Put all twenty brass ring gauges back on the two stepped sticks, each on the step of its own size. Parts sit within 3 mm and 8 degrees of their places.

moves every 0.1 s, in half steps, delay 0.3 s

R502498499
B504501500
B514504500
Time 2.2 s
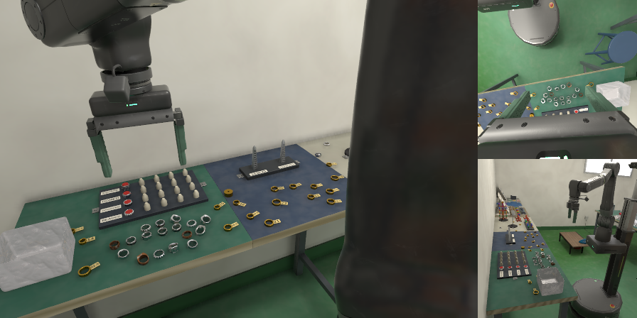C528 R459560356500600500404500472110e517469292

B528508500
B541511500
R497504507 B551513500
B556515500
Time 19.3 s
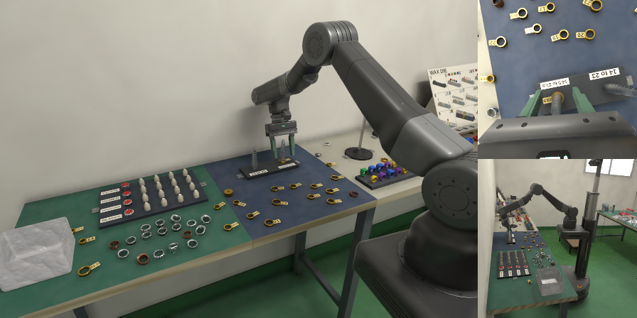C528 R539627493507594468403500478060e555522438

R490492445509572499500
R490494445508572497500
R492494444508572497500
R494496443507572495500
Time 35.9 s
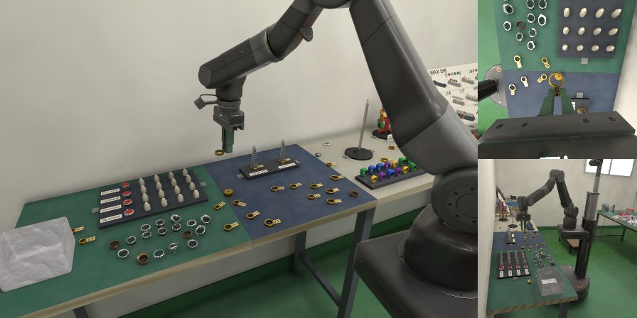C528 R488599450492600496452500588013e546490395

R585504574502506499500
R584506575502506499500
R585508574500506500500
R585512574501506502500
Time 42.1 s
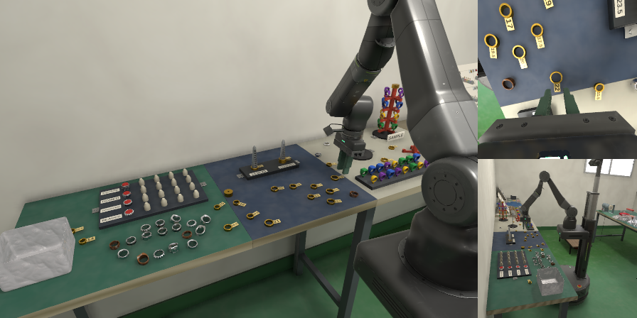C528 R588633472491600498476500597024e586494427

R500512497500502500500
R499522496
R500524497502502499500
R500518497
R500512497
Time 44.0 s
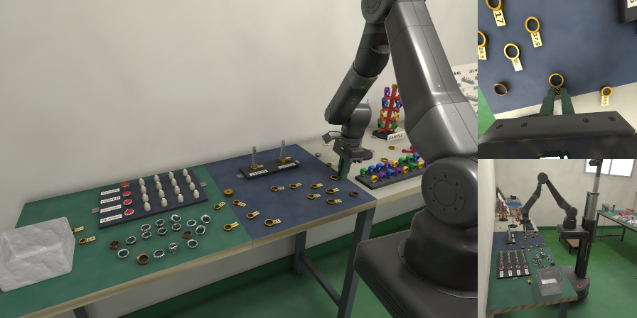C528 R588639472492600498477500597013e585498430

R451418511500496500500
R432426515500494500500
R416438516498494501500
R408448519498492501500
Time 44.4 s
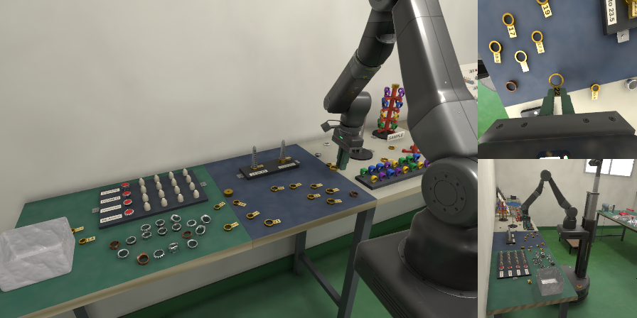C528 R585627472492600499477499597013e585491422

R402460521500492500500
R401468520501492502500
R399474521501492502500
R399478523500492500500
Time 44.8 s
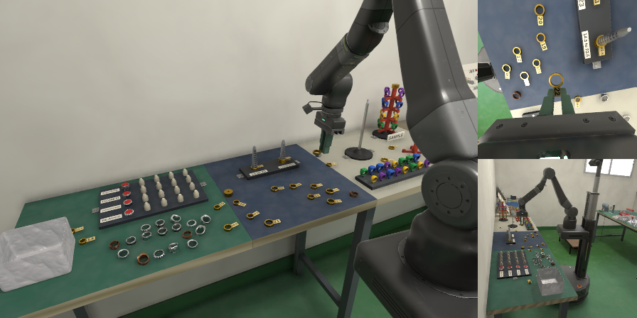C528 R568614476492600497472500596013e578487415

R398486522500492500500
R398490522500492503500
R402494521500494503500
R409498521501496502500
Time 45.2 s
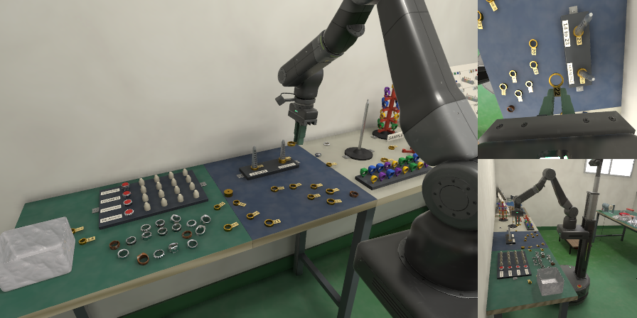C528 R546608482493600497467500594013e568489414

R426504516
R448508510
R472508505
R488508501
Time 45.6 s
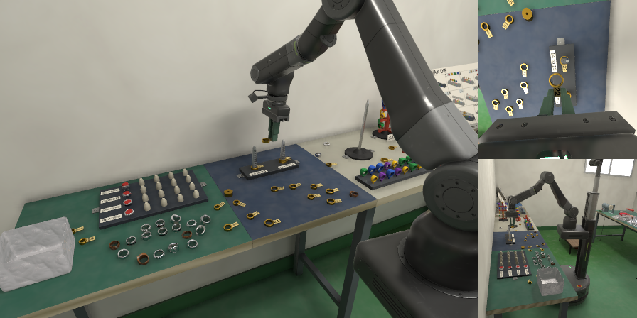C528 R525607487492600497462500593013e558496417

R497504500
hold
hold
hold
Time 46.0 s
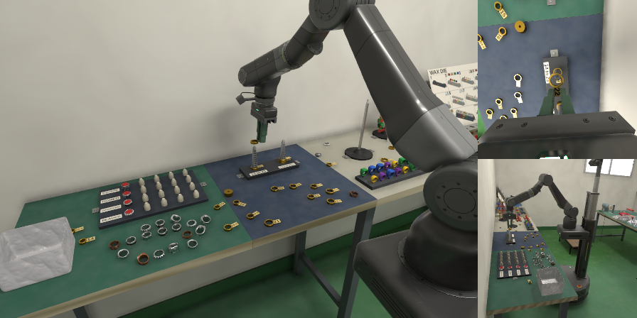C528 R517608489492600497462500593013e553500419

hold
hold
R503498500
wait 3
R504516499
R506538501499498498500
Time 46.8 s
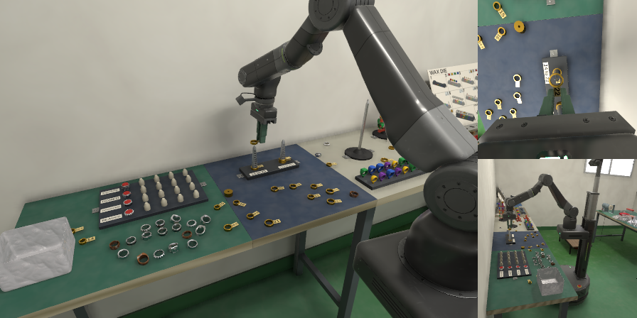C528 R517609489492600497462500593013e553500419

R504564502
R502578499500500500500
R502578496
R502566499
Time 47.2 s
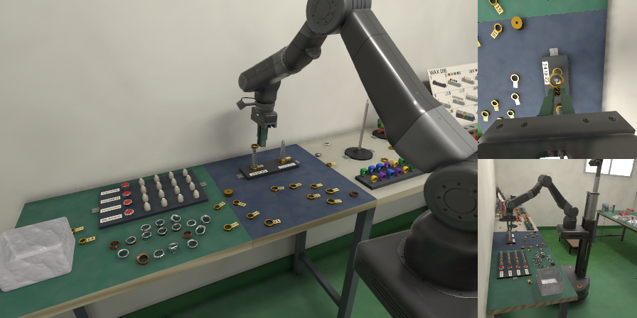C528 R517615489493600496461500592013e552502420

R502544499
R503526498
R502510499
R503506498500500500511
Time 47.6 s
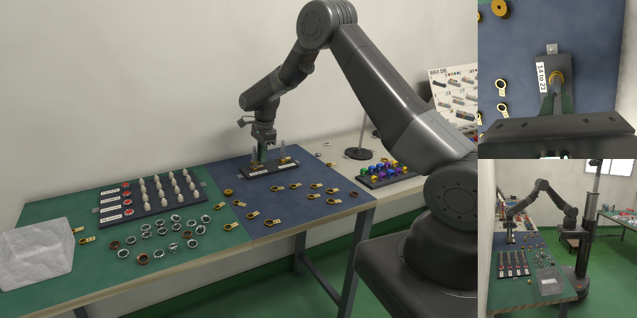C528 R517629489492600496462500592013e549511426

hold
hold
hold
hold
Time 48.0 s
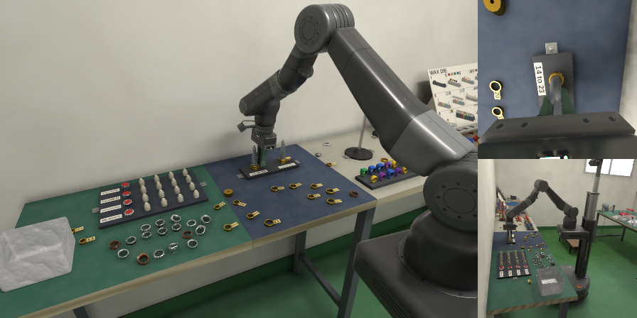C528 R517633489492600497462500592013e548513427

hold
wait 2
R506482501
R514464500
R534452493
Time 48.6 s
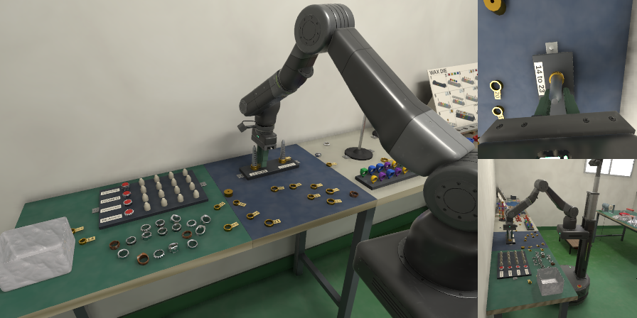C528 R517633489492600497462500592024e548513427

R552450483
R573454472500502500500
R589460463500506500500
R598466459500508500500
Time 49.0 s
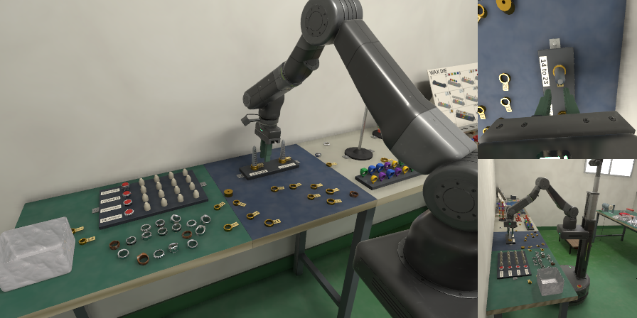C528 R522626488492600497462500592024e551508425

R601472462500510500500
R604478467500510500500
R606482473499512498500
R609486483499512498500
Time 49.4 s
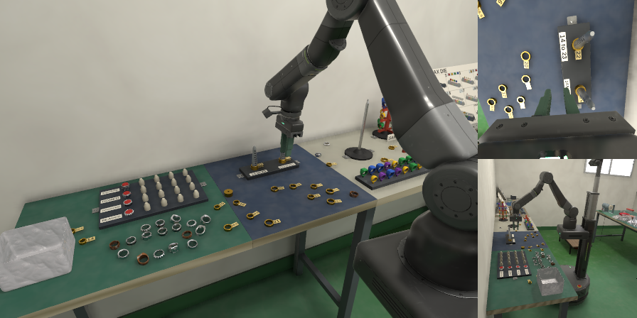C528 R541618480492600497466500594024e562496419

R607488492500512500500
R609490501500514500500
R609494511500514500500
R608496521499514498500
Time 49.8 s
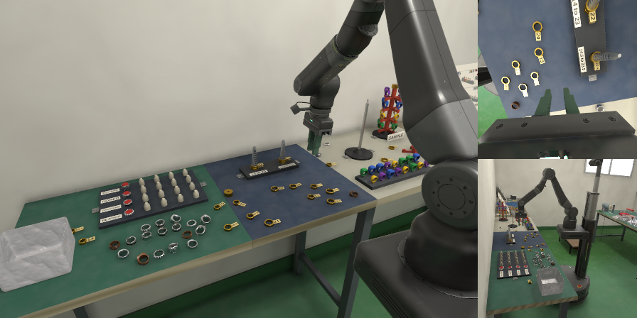C528 R564615476491600498474500597024e574488415

R606498527500514497500
R602502533502512499500
R601504538500512500500
R600508544500512500500
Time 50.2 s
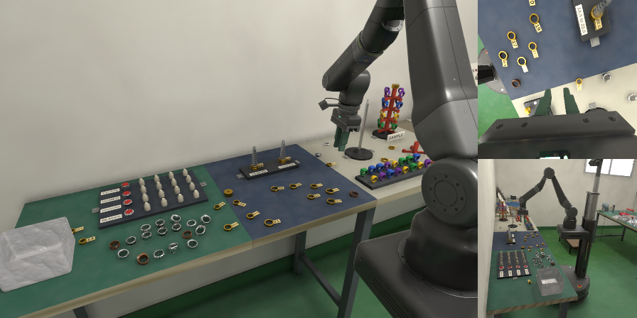C528 R587614479491600498484500599024e586486417

R599512545502512499500
R597516546502512499500
R596518544499510498500
R595524543499508498500
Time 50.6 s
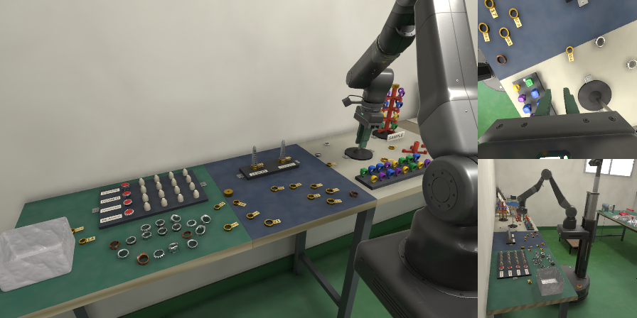C528 R607615486491600499492500600024e598490423

R592532540502508499500
R588542530
R578546520502502499500
R555544508
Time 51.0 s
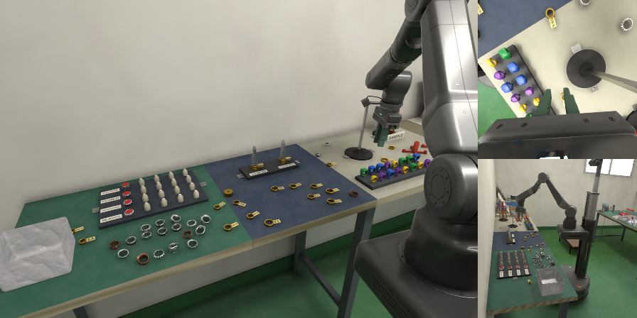C528 R628619496491600499500501600024e609498431

R530538501
R512526499
R504516499
R499506498
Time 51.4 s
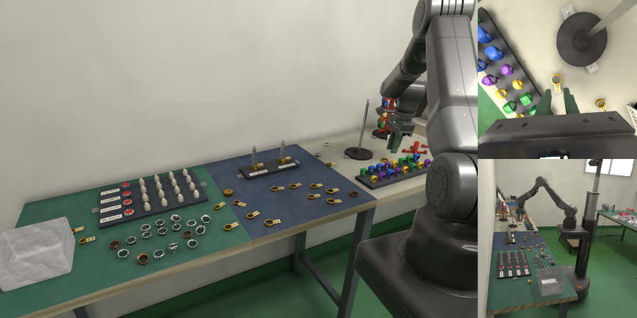C528 R645630501491600500503500600024e619508438

hold
hold
R499498498
hold
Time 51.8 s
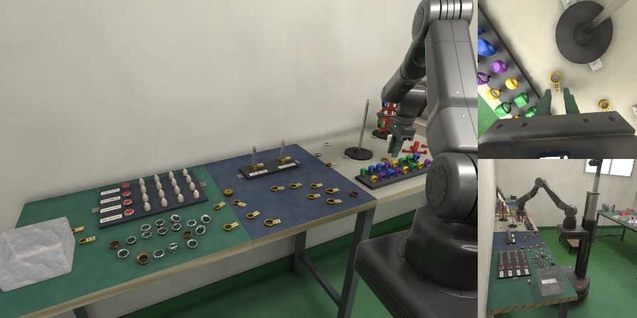C528 R646633501491600500503500600024e620511440

hold
R498498497
R496498498
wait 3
R499508496500496500500
R498518494500494500500
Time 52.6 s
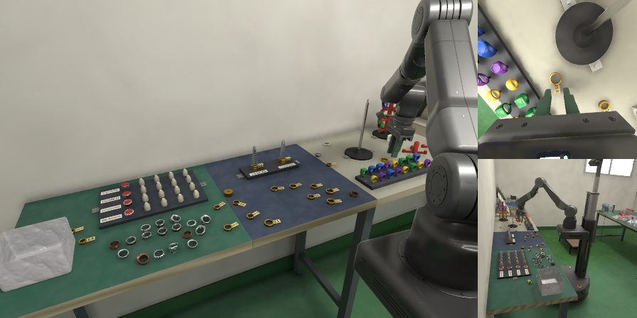C528 R646633501491600501503500600024e620511440

R499522496
R499520498500498500500
R499514498
R499508498
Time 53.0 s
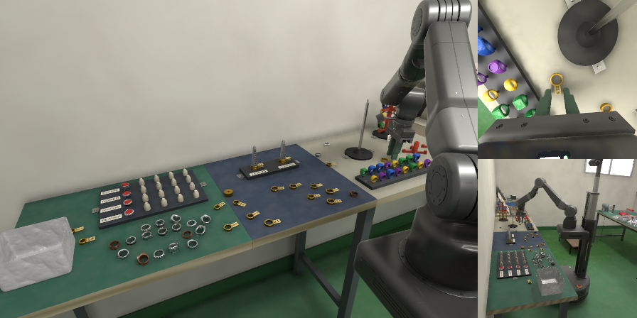C528 R646636500491600500500500600024e620512441

hold
hold
R499498498500500500476
hold
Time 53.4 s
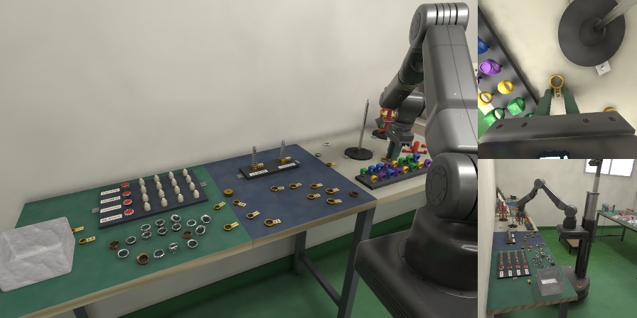C528 R646639501491600500499500600024e620514442

hold
hold
hold
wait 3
R498478497
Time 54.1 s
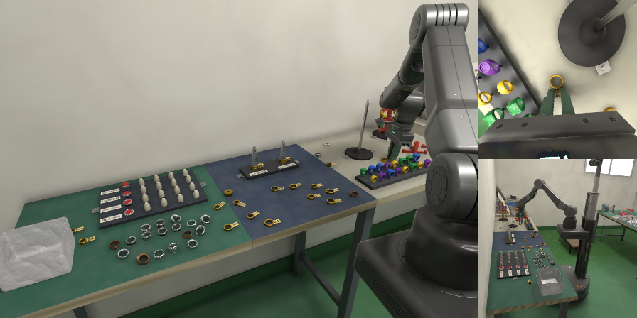C528 R646639501491600500499500600013e621515443

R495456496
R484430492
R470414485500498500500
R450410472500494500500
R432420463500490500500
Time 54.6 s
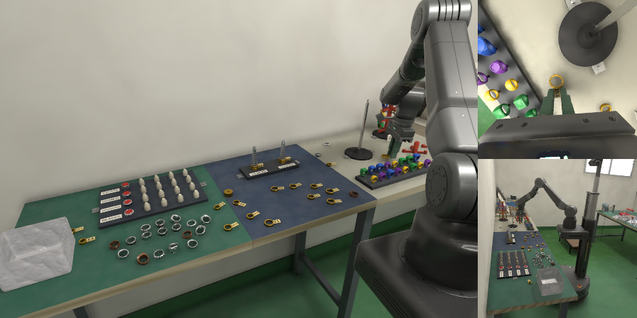C528 R645633500491600500499500600013e620512441

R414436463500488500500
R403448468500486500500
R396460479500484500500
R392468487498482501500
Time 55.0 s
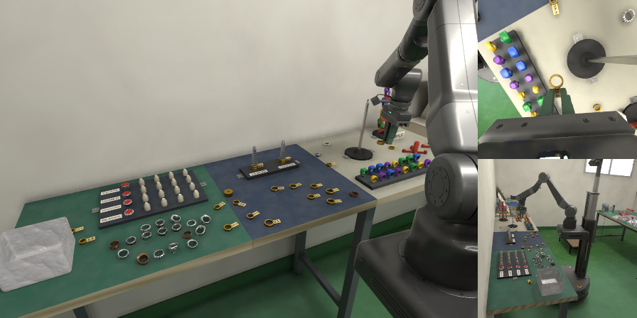C528 R633616495492600500494499600013e613498431

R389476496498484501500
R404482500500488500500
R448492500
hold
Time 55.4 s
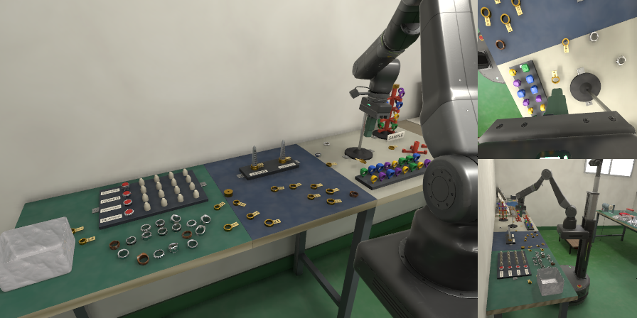C528 R611608491492600499482500598000e601490423

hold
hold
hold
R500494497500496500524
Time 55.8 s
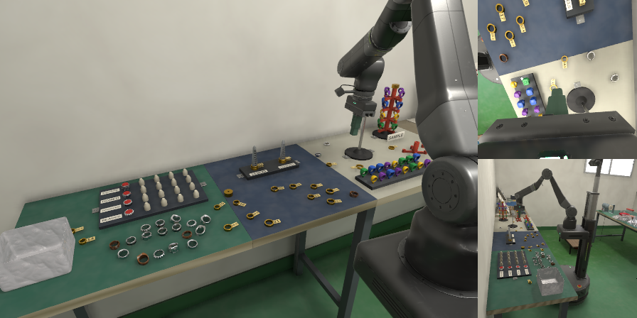C528 R601606492492600498478500598000e595489421

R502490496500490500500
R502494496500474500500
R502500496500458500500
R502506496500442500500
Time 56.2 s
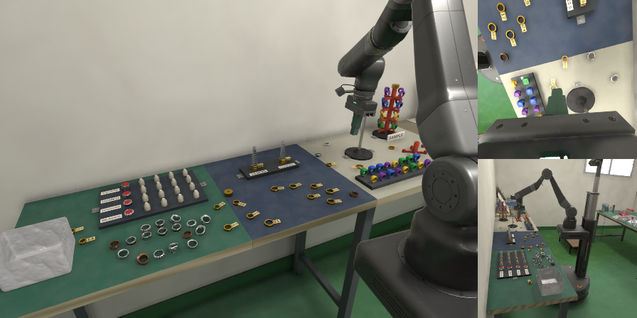C528 R601606492492600498477500597000e595489421

R504508495500432500500
R504510495500426500500
R501512494500424500500
R501514494500424500500
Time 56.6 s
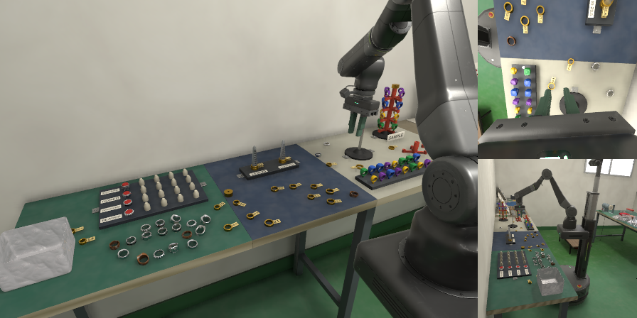C528 R602606491493600496450500587024e595489422

R502514496500426500500
R504512495500426500500
R504514495500424500500
R504516495500424500500
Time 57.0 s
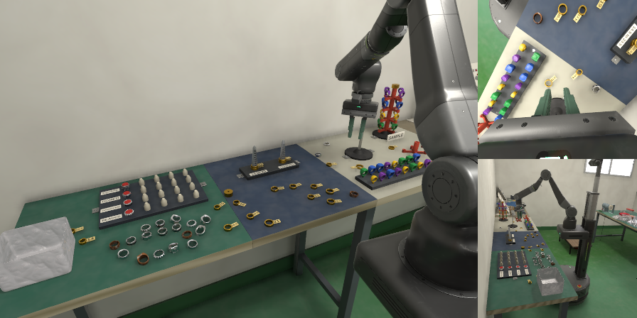C528 R602609490497600492409500541024e594491424

R502518496500424500500
R502518496500426500500
R502518496502426499500
R502518496502424499500
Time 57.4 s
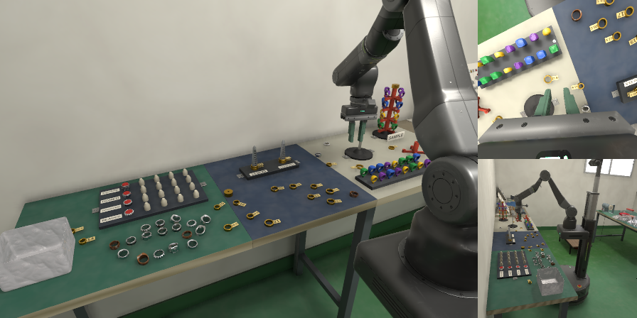C528 R603612490501600491400500492024e593493426

R502520496500424500500
R502522496500424500500
R502524496500426500500
R502526496500426500500
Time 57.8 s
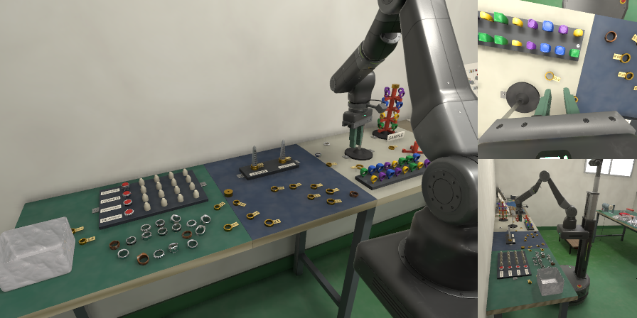C528 R603617489506600494424500435024e591494427

R502528496500426500500
R502532496500428500500
R502534496500434500500
R502534496502452499500
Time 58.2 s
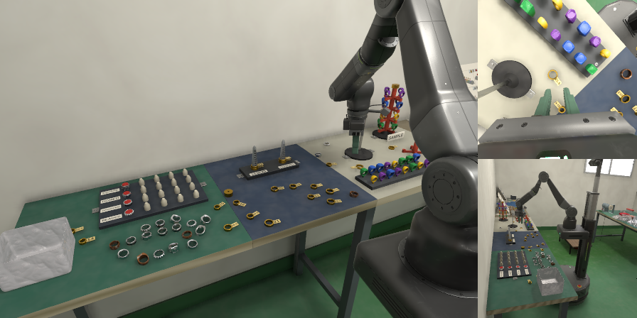C528 R604622489508600497464500407024e591496429

R501532494502472499500
R499524496500488500500
R500514497
hold
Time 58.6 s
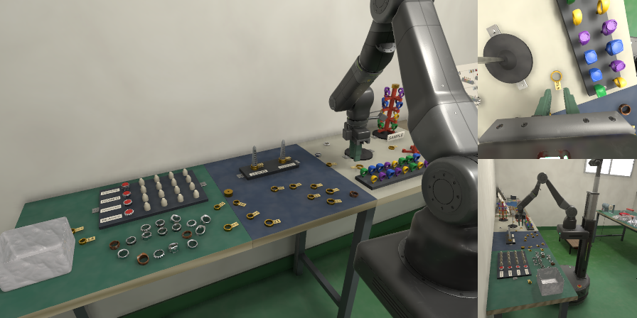C528 R604631488509600501512500401024e590498431

hold
R499498498
hold
R500502500
R502512499501498502500
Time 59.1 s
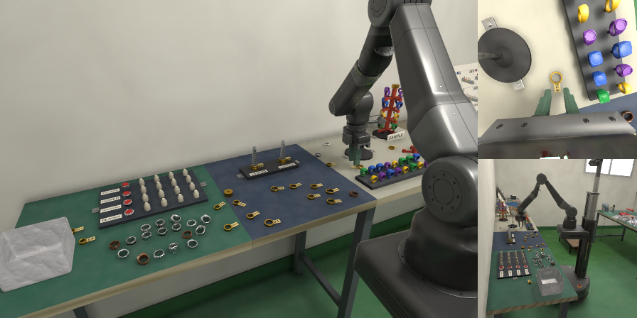C528 R604633488509600501515500401024e590500433

R502522499
R502524499
R502520499
R500512497
hold
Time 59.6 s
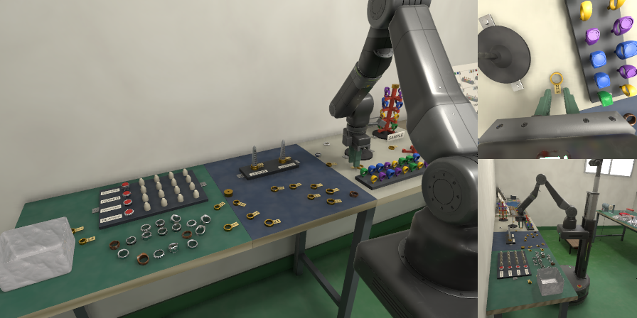C528 R605636488508600502516500401024e590502435

R499502498
R499500498500498500476
hold
hold
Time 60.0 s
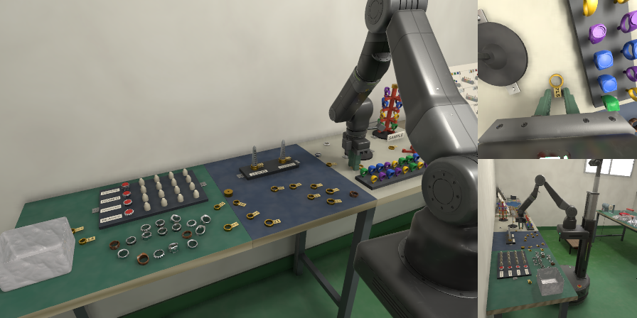C528 R605639488508600502516500401024e590504436

hold
hold
hold
hold
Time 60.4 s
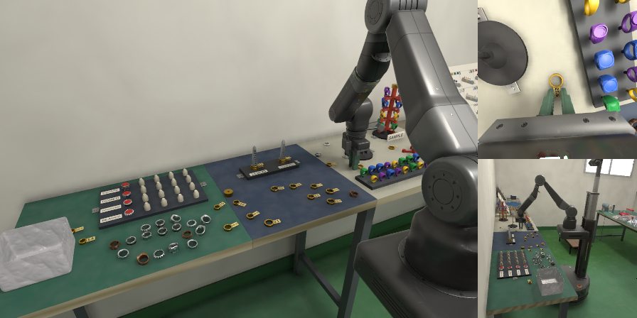C528 R605639488508600502517500401013e590504437

hold
R502498499
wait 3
R499480498
R496460498500502500500
R486438500500506500500
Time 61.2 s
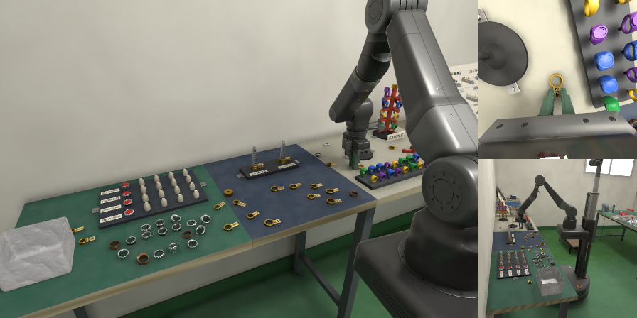C528 R605639488508600502517500401013e590504437

R475426503500512500500
R466430504500534500500
R461444504500558500500
R459460505500570500500
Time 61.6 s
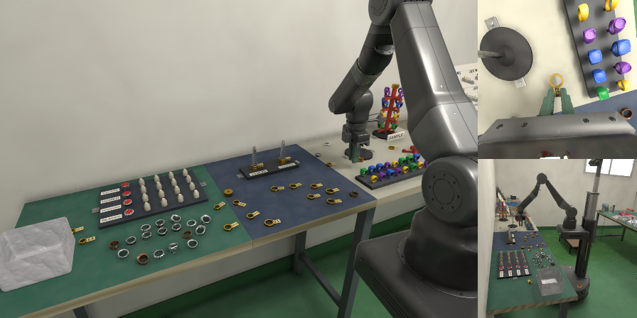C528 R603630489508600502514500401013e590500432

R459468505500574500500
R461474504500576500500
R461476504500576500500
R460478506501576502500
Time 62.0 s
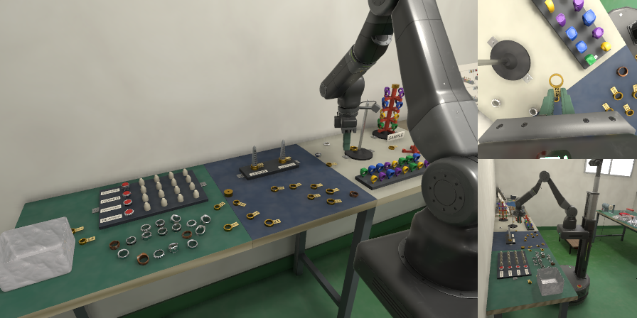C528 R596620490508600499478501402013e586494427

R460482506501576502500
R457482506498576501500
R456484504498578501500
R456486504500578500500
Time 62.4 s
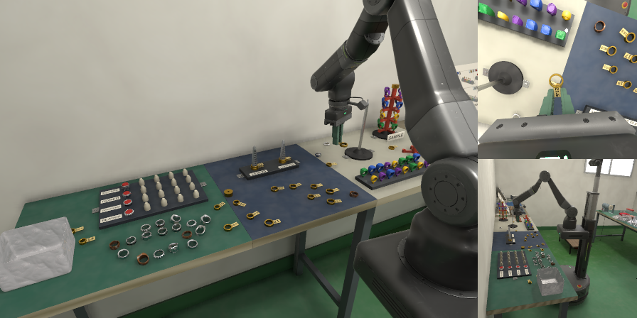C528 R587615491506600495429501430013e583494425

R456486507500576500500
R453486507501576502500
R454488508501576502500
R451488508500576500500
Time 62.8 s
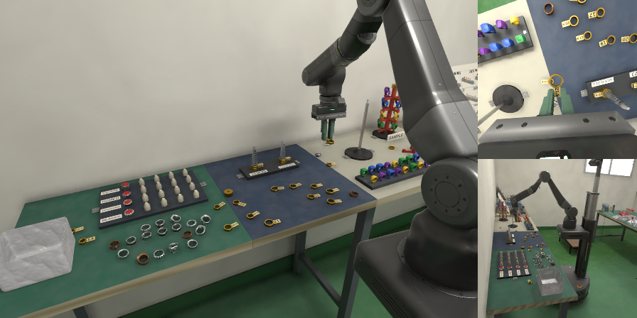C528 R576611493502600492401500487013e580495425

R450488509500576500500
R447490508501576502500
R444492511501574502500
R441494510498572501500
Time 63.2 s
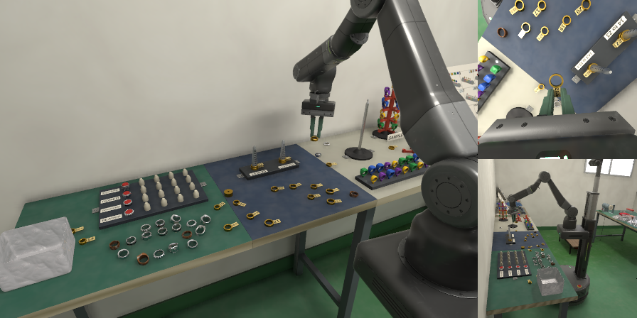C528 R566609495497600492409500542013e576495425

R439496512498566501500
R444500511501550502500
R451504508501530502500
R469506505500514500500
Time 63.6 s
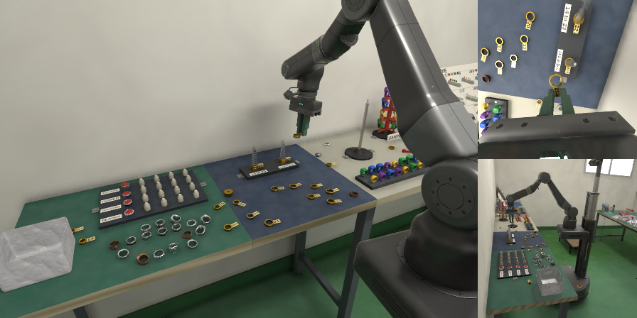C528 R554607498493600495444500583013e572497425

R484508502
hold
R500500500501500502500
hold
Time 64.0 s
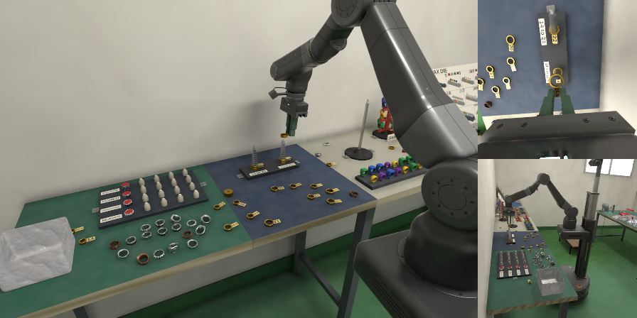C528 R545609500492600497462500593013e567499426

hold
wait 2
R503516498
R503536498500500497500
R503560498
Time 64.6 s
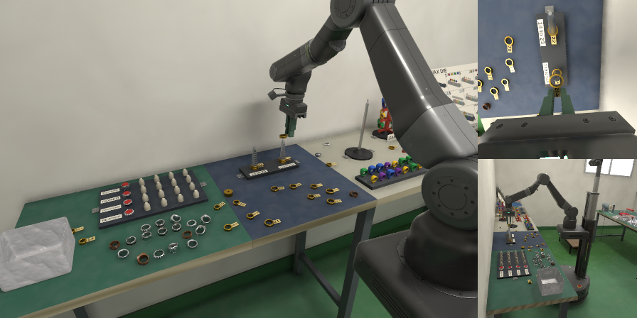C528 R544609500491600497462500593013e567500426

R500574497
R502572499
R502558499
R503538498
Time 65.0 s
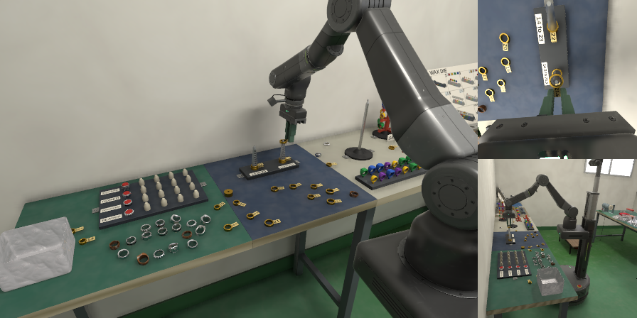C528 R544614500493600497462500593013e565503429

R503522498
R500510497
R502506496500500500511
hold
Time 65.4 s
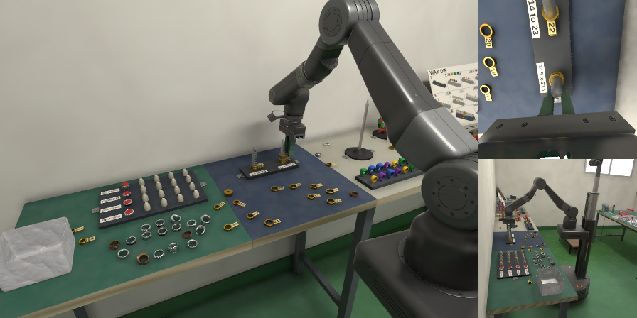C528 R545630500493600497462500593013e563510433

hold
hold
hold
hold
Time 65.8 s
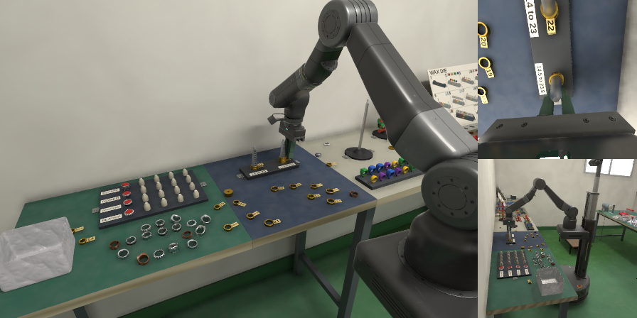C528 R544631500492600498463499593013e563511434

hold
hold
R503480500
R506460501
R508434497
